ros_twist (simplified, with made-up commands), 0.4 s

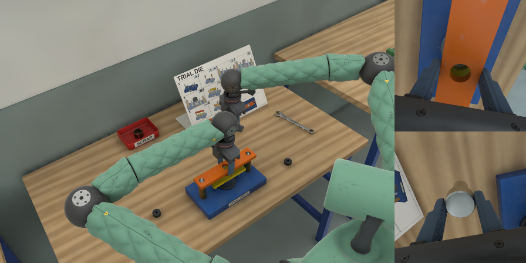R 791 -63 145, 1 0 -100, -98 -18 -1, 39. L 605 67 130, 0 0 -100, -98 -17 0, 52. Base. Camera -199 480 1147, 68 -27 -68, -42 -91 -7

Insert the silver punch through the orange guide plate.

right_twist: {linear: {x: 0.001, y: 0.000, z: 0.003}, angular: {x: 0.00, y: 0.00, z: 0.00}}
right_gripper: {position: 0.029}
left_twist: {linear: {x: 0.000, y: 0.000, z: 0.002}, angular: {x: 0.00, y: 0.00, z: 0.00}}
left_gripper: {position: 0.042}
cmd_vel: {linear: {x: 0.000, y: 0.000}, angular: {z: 0.000}}
